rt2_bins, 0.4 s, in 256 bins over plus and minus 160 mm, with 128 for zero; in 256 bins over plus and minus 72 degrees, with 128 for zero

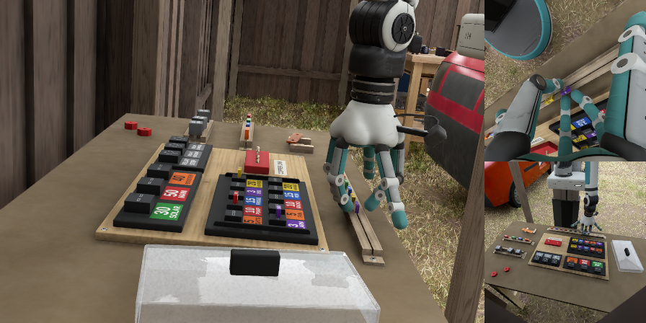R 396 231 891, 0 0 -100, 100 -4 0, 21, tips 0 -18 146, 111 -36 131, 11 15 147, -10 15 147, -111 -36 131. Base. Camera 592 1028 1153, -3 -96 -26, -100 0 8

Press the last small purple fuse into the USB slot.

0 128 128 128 128 128 128 227 128 130 128 128 128 128 126 125 128 130 126 128 128 128 128 128 128 128
